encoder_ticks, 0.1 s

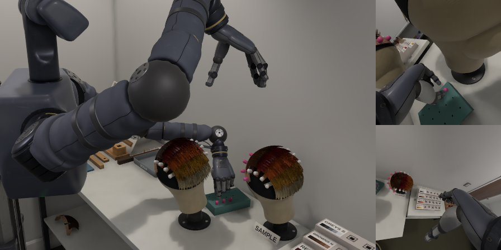R joints 130 40 -84 100 94 -97 60, 487 -148 618, 0 0 -100, 100 0 0, 96, tips 15 -12 123, 21 106 124, 4 106 125, -13 107 122, -28 104 102. L joints 48 28 -39 51 83 -82 -88, 589 236 80, 0 0 -100, 3 100 0, 7, tips 15 -31 124, 15 -62 125, 7 -44 74, -10 -40 66, -21 -39 60. Torso joints 754. Base. Camera 189 -1001 849, 20 91 -36, 98 -21 3
3530,2499,1090,3182,3116,939,2735,96,15,-12,123,21,106,124,4,106,125,-13,107,122,-28,104,102,2589,2365,1606,2626,2988,1110,1048,7,15,-31,124,15,-62,125,7,-44,74,-10,-40,66,-21,-39,60,754,0,0,2048

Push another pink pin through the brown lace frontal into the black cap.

3530,2499,1090,3181,3116,939,2735,96,15,-12,123,21,106,124,4,106,125,-13,107,122,-28,104,102,2589,2361,1606,2615,2987,1113,1040,7,15,-31,124,15,-63,125,7,-44,74,-10,-40,66,-21,-39,60,754,0,0,2048
